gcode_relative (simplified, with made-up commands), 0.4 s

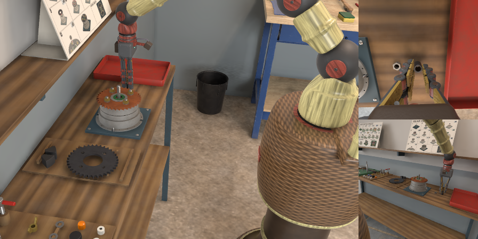R 708 -229 45, -1 0 -100, -1 -100 0, 18. Base. Camera 373 1166 800, 7 -84 -54, -99 -12 6

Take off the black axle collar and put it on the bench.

G91 G1 X-0.9 Y0.7 Z-6.5 A0.0 B0.0 C0.0 S13.6
